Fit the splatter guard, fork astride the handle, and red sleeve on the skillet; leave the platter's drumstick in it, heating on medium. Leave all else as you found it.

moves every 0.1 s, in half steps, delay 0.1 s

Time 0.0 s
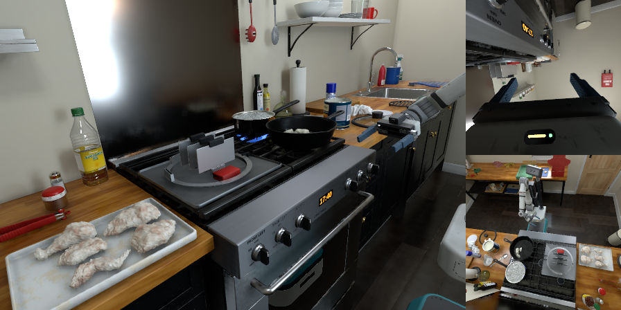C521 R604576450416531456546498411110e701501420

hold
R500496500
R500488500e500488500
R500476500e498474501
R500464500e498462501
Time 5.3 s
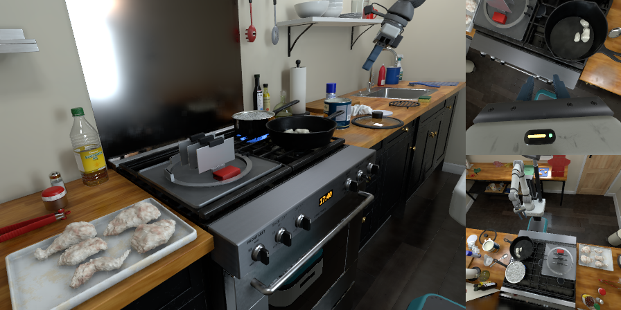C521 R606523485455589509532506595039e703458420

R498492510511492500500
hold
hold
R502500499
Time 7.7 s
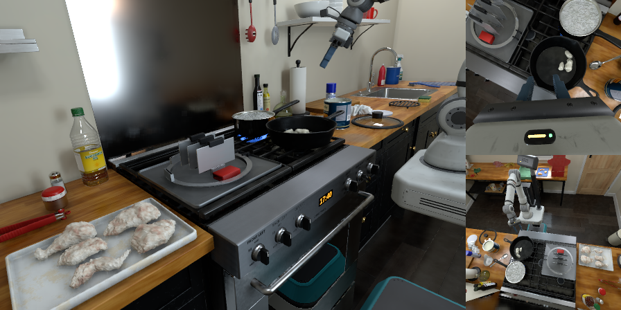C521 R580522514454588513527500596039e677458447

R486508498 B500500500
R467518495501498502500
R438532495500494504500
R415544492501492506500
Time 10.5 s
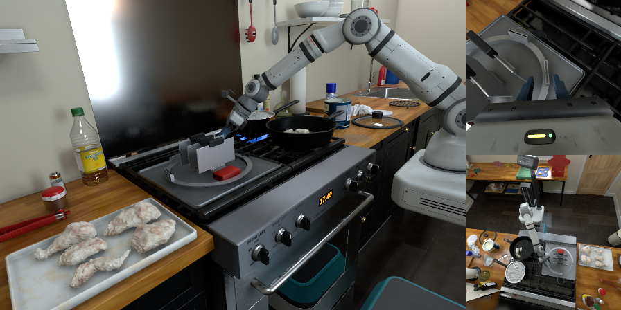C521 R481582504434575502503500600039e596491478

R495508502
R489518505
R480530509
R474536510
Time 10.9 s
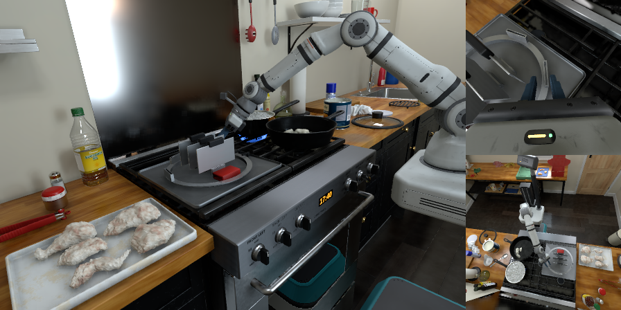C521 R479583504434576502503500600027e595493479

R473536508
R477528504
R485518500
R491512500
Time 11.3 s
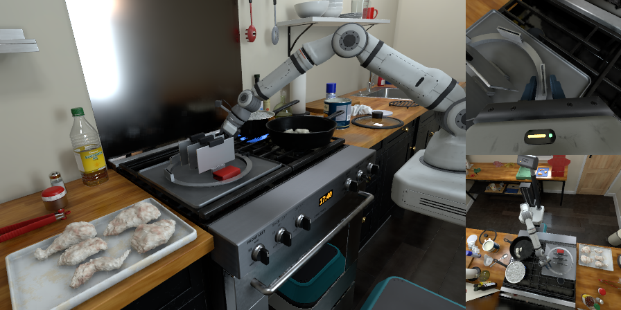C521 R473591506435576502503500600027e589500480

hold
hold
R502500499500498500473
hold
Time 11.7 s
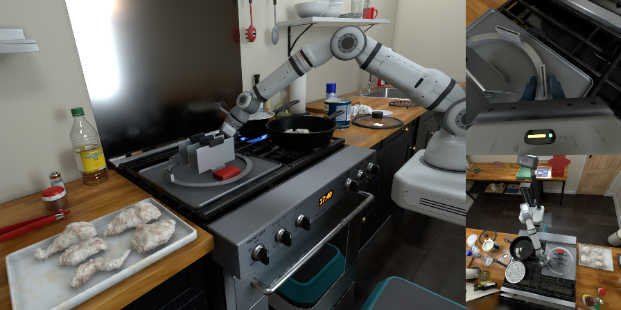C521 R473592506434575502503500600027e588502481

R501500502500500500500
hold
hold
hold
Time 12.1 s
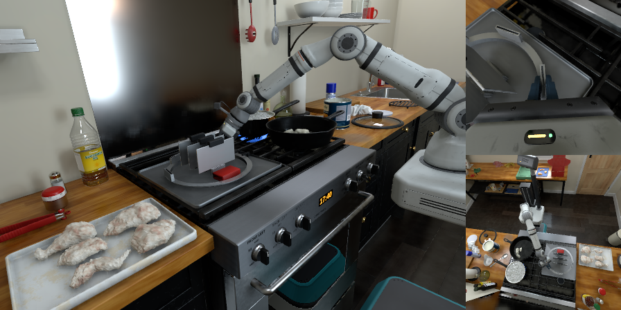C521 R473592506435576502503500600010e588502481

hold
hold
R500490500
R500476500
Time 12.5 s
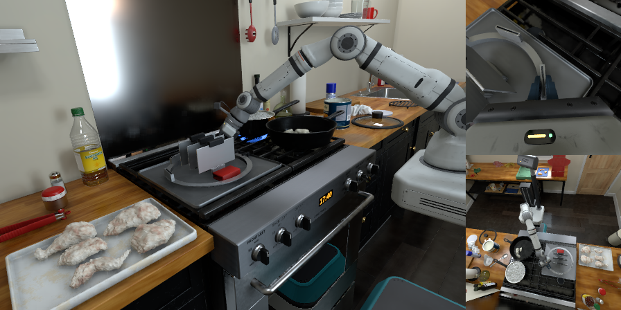C521 R473592506435576502503500600010e588502481

R501452497
R501428497
R502408499
R500398500
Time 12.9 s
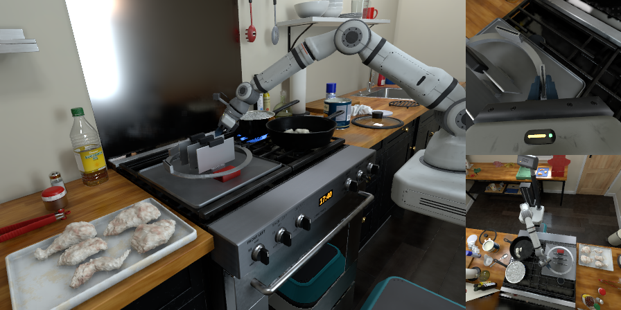C521 R473581506435576502502499600010e591498480

R503394501
R508400503
R528416514
R552440523
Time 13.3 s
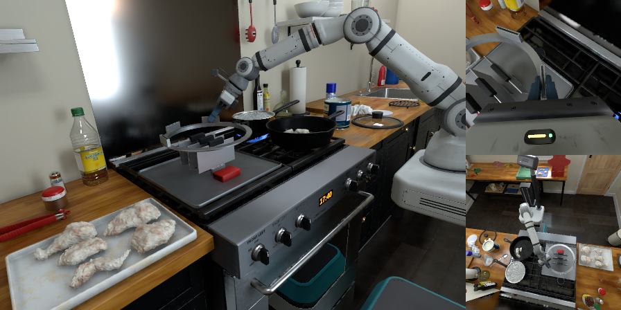C521 R474560507435576502502499600010e596491478

R580466536
R599484545
R611496551
R613498552
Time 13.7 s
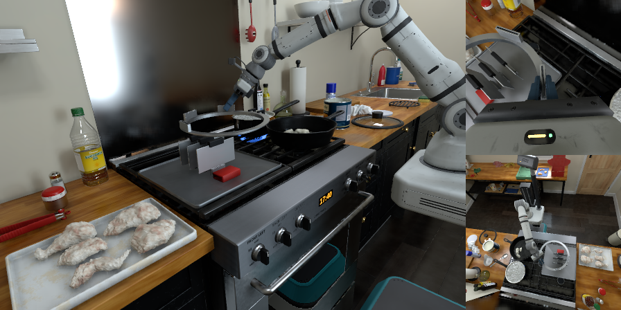C521 R492554515434575502502499600010e609480479

R613500550
R612500553497502499500
R612504553497504499500
R613506552497508499500
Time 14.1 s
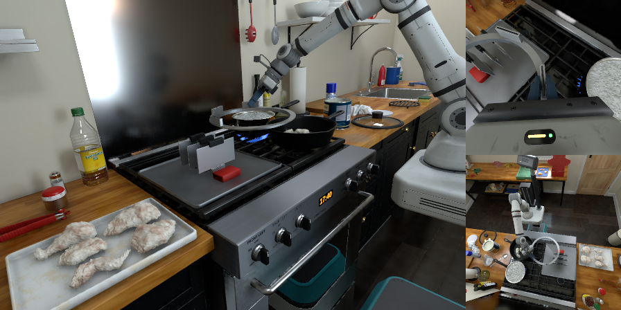C521 R516554526434575502503500600010e624471481

R613510552500512500500
R612514555500514500500
R612516555497516499500
R613518556497518499500
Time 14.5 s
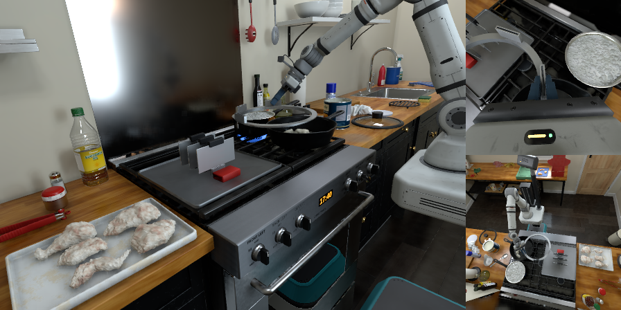C521 R540557537435575508511499599010e637465481

R613516556498518501500
R612516555498518501500
R606520551497516499500
R598526546499512498500
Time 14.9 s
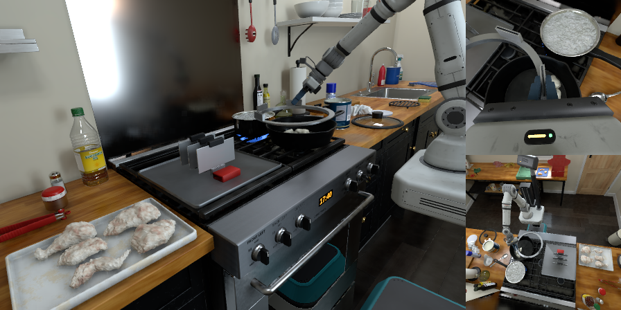C521 R563560549436575516524499597010e647462480

R582530540500508500500
R567530531498506501500
R545526521
R527518512
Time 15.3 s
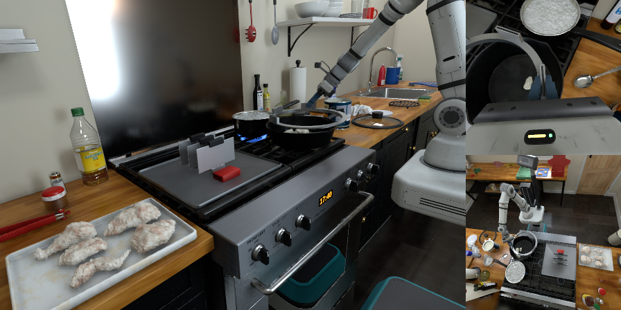C521 R580566557437575520529499596010e652462483

R513508505
hold
hold
hold
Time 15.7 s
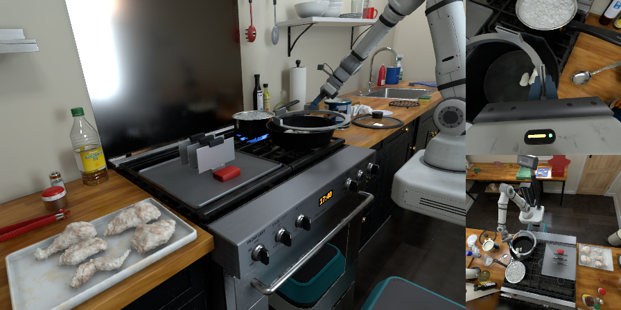C521 R582568558438576520529499596010e652463484

R493500510496500502500
R489502520
R483506536496500502500
R478508543496500502500
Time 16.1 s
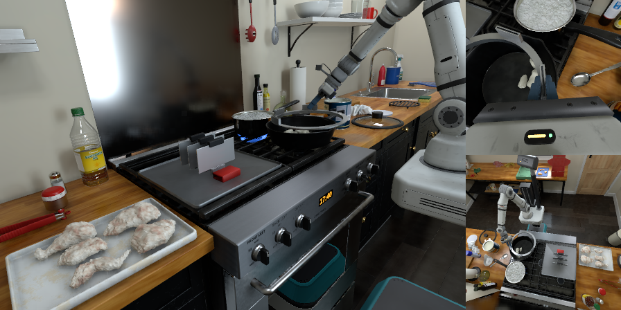C521 R581568560438576519529500596010e651463486

R477508546495500504500
R481512540
R489516525
R495518509498500501500
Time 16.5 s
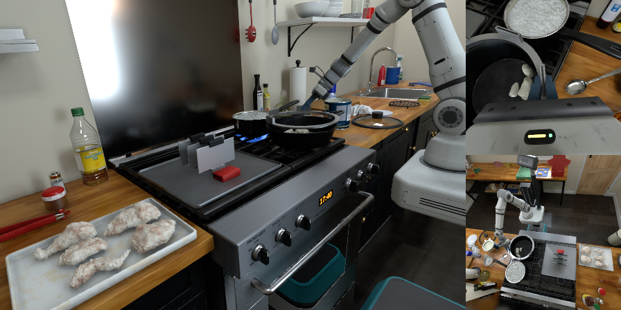C521 R576571570437575518529502596010e647468495

R498516501
R500516500
R500514500
R502510499
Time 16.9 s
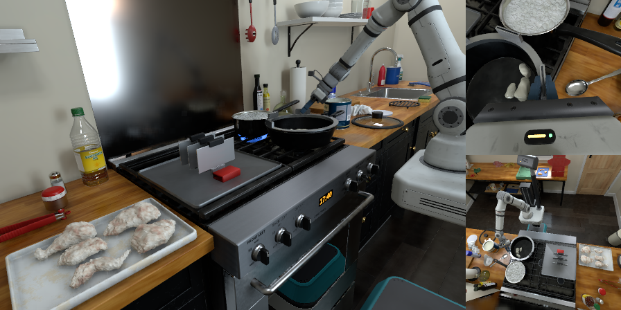C521 R575575571437575518529502596010e645470498

hold
hold
hold
R499500498500500500519
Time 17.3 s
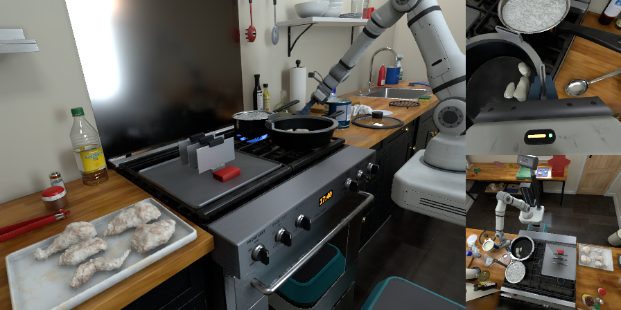C521 R576576571437575518529502596010e645470499

hold
hold
R500500500
hold
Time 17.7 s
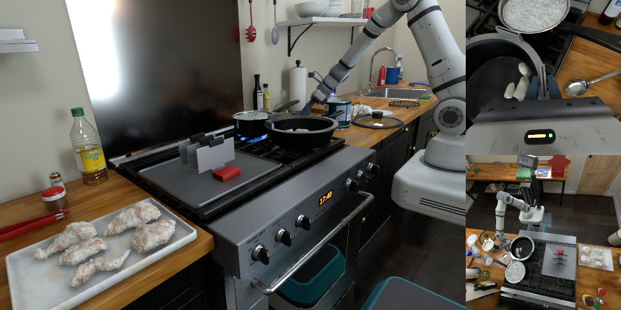C521 R575576570437575518529501596024e645470499

hold
R502492499
R504480498
R505460496
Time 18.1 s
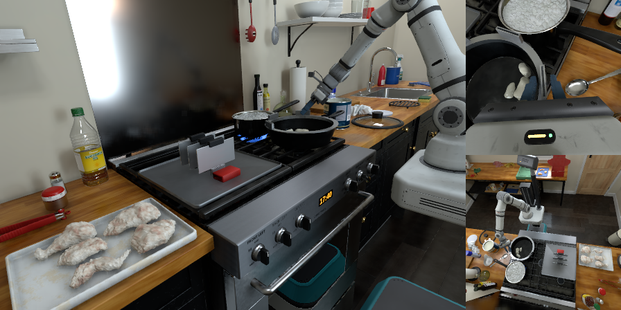C521 R576575570437575518529502596029e645470499

R500442491500498500500
R483440477500492500500
R458452460500484500500
R432470443500478500504
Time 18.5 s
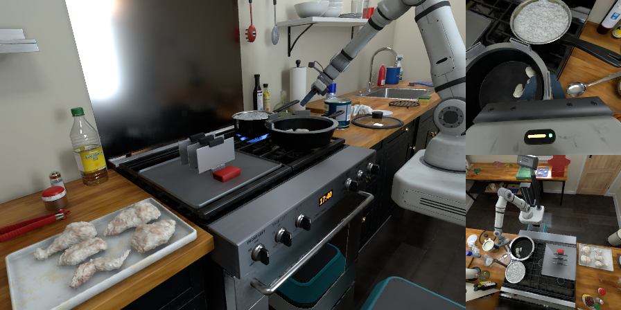C521 R574564567436575515525502597029e648466493

R412482432500474500500
R402490424500472500500
R398494421501470502500
R399494423501470502500
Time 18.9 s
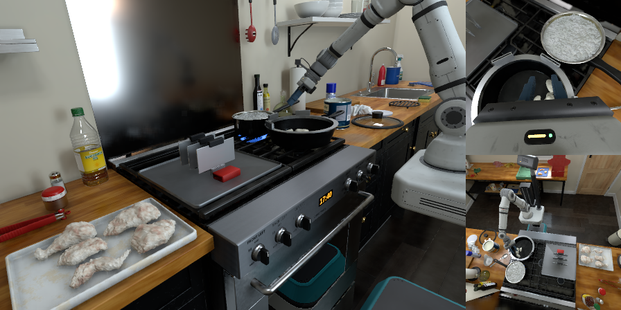C521 R555561552434575503506501600033e643466489

R402494424498470501500
R401494422498468501500
R401492422501468502500
R401492422501470502500
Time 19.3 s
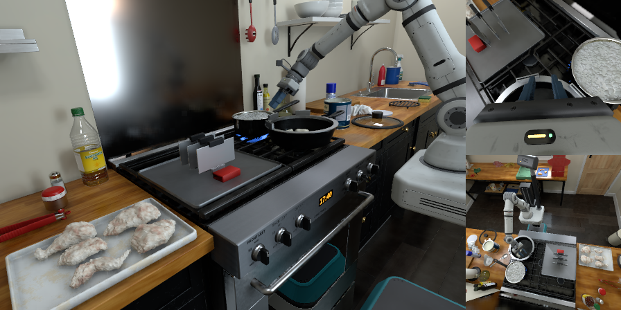C521 R534560536435575488483502599033e633469488

R401492422501470502500
R402494424501470502500
R402494424501470502500
R402492424498470501500
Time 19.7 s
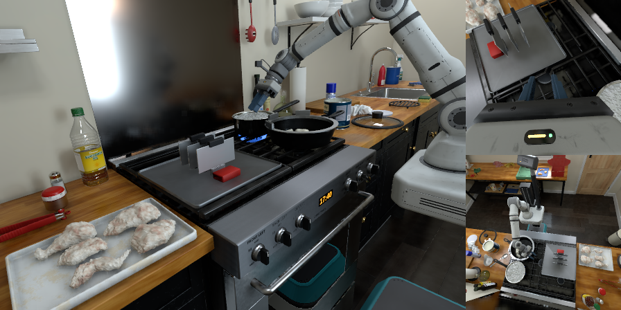C521 R515558521438575476464501593033e621475488

R404492423498470501500
R405494425501472502500
R405494425501472502500
R409498425501474502500
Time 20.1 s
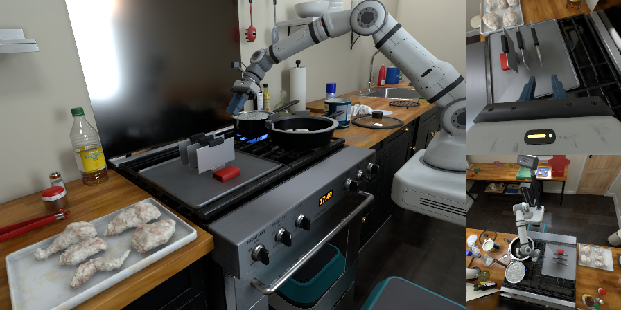C521 R492557503446575462443500582033e606485487

R415504429498480501500
R426510437498486501500
R437516443
R452518456
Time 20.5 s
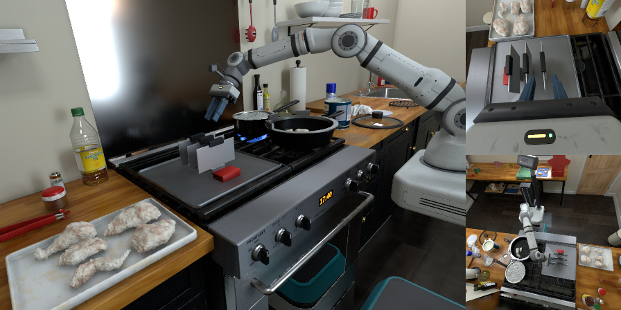C521 R474558488452575454432501573033e590500484

R468512468
R482506484501500502500
R493502494
hold
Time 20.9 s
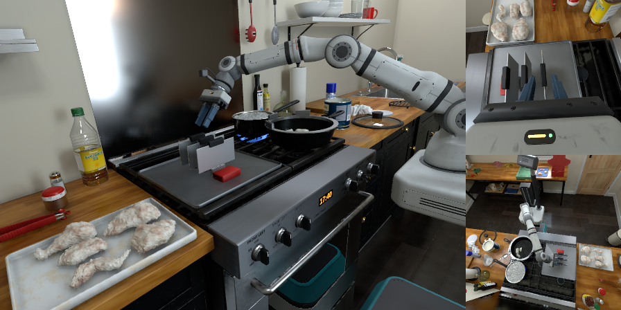C521 R468561482452575454432500573033e585507482

hold
hold
R496508495500500500495
R489520490
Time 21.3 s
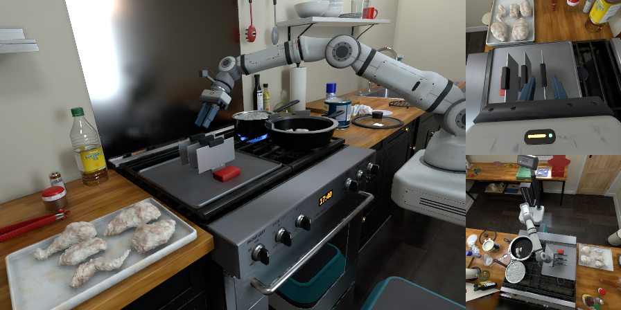C521 R468561482452575454432500573033e585507481

R481534482499500503500
R477542478
R479542477
R481536482
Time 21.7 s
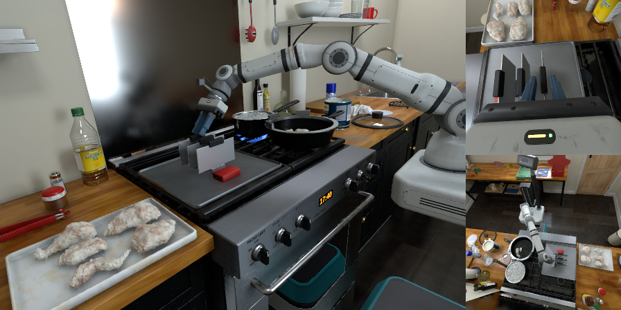C521 R464569478451574454432500573028e582512480

R489524490
R493512494
hold
R499502498
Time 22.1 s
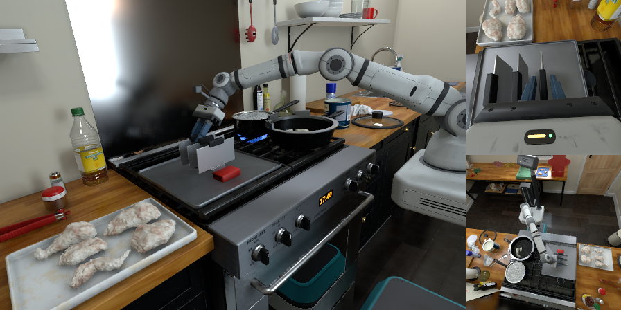C521 R461573476451574454432500573028e579516479

hold
R502498499500500500472
hold
R500500500
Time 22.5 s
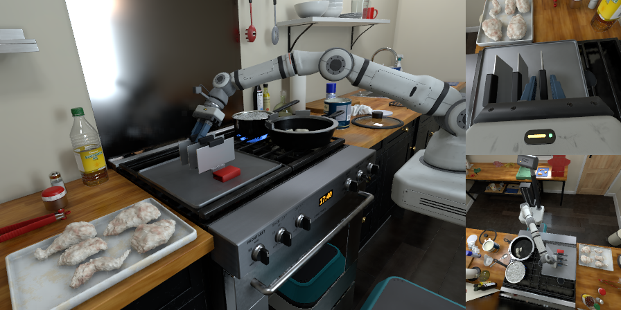C521 R461573476451574454432500573028e579517479

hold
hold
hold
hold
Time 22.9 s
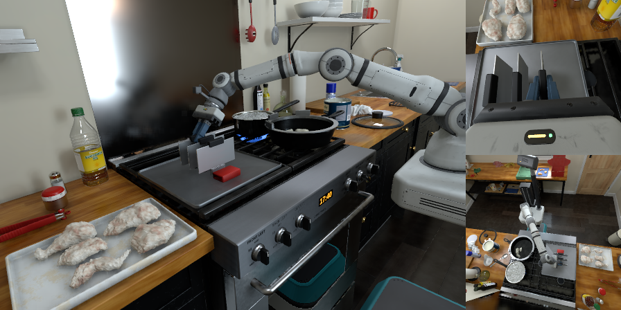C521 R461573476451574454432500573013e579517479

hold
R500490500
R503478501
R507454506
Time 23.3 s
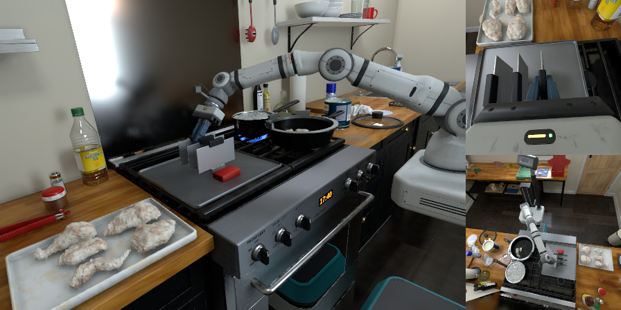C521 R461572476451574454432500573013e579517479

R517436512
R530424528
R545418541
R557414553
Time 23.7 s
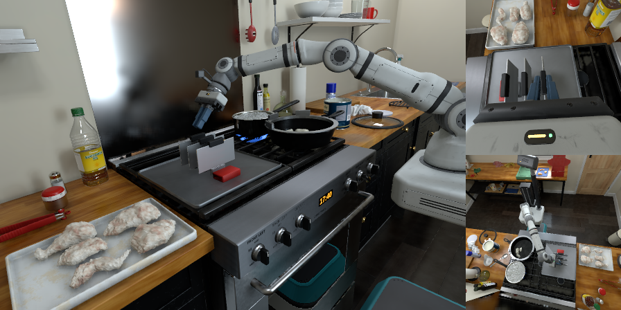C521 R466559480451574454432500573007e583510480

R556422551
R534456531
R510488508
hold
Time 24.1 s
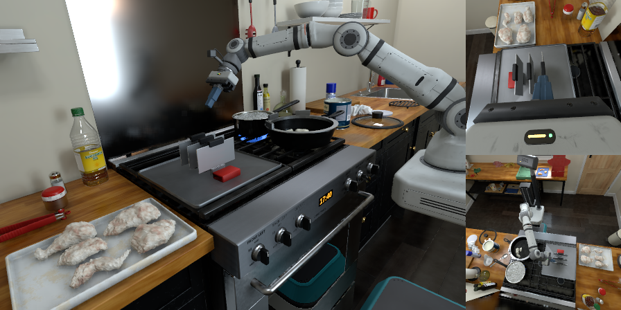C521 R475546489450574454432500573000e591499484

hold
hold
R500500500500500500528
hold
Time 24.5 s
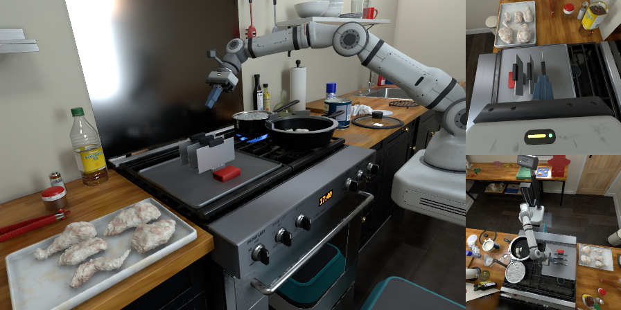C521 R475546489451574454432500573000e591499484

hold
hold
hold
hold
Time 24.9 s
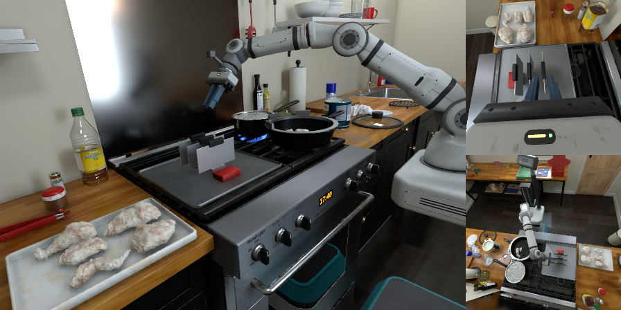C521 R475546489451574454432500573023e591499484

hold
hold
R499504498
R495512494
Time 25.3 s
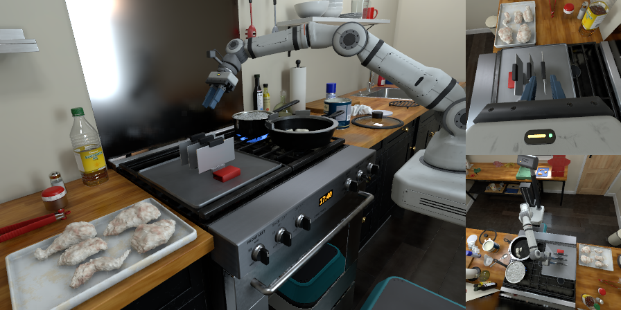C521 R475546489451574454432500573028e591499484

R487526486
R478544479
R472556473
R469564470503500501500
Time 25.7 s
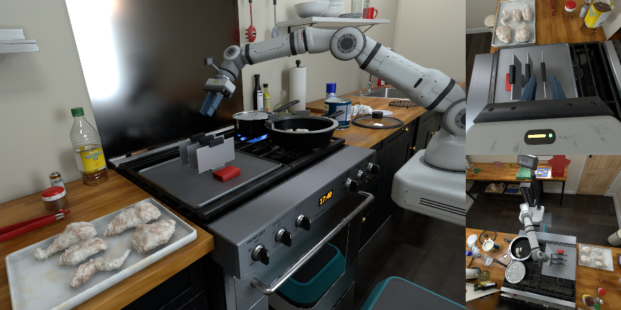C521 R471553485451574454432500573028e589502483

R468564468
R471562469
R475554474
R479544479
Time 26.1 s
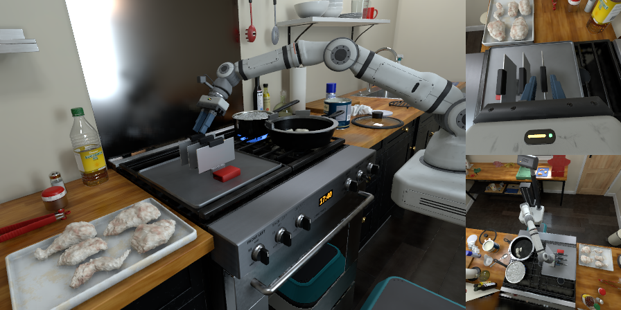C521 R465567479451574455432499573028e583510480

R484532485
R490520492
R496510495
hold
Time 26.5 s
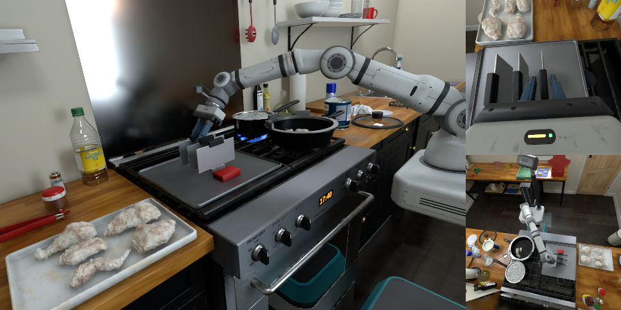C521 R462573476451574455432499573028e580515479

R499500498
R500500500500500500472
hold
hold
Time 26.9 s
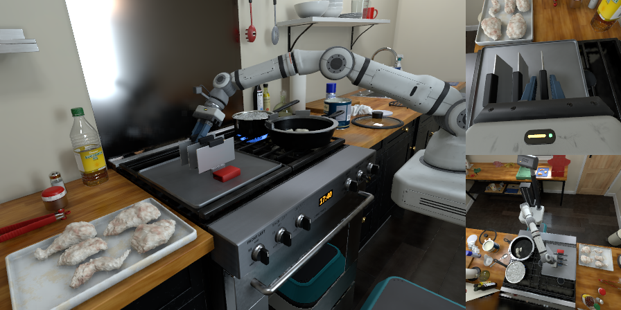C521 R462574476451574455432499573022e580516479

hold
hold
hold
hold
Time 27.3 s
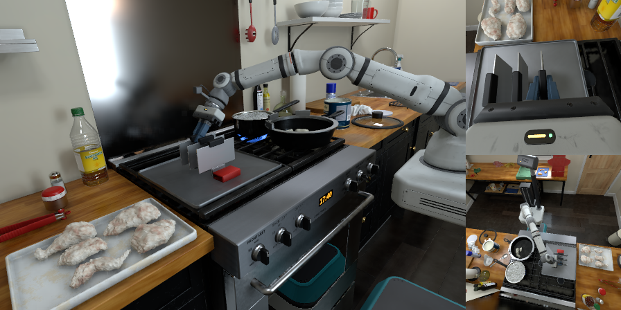C521 R462574476450574455432499573013e580515479

hold
R502488499
R502476499
R507454506
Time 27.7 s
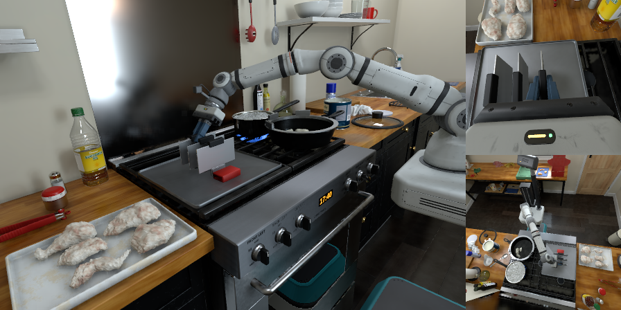C521 R462572476451574455432499573013e580515479

R517438512
R532422527
R545416541
R557414553
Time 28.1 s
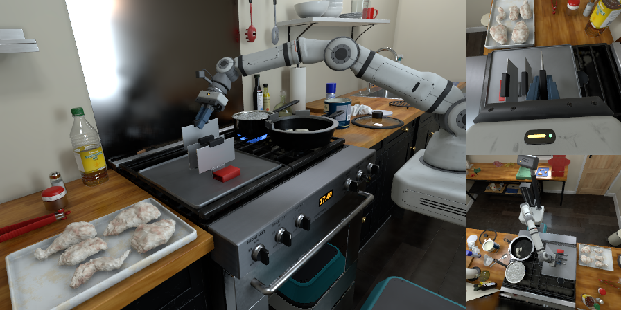C521 R466559480450574455432499573013e583509480

R564418559
R569432565
R571452575498498501500
R575474584
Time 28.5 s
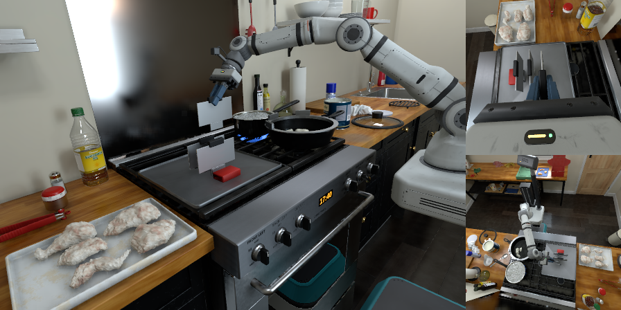C521 R480543493450574455432498573013e594496484

R578490590498498501500
R579498592498498501500
R580500594498498501500
R580502595498498501500
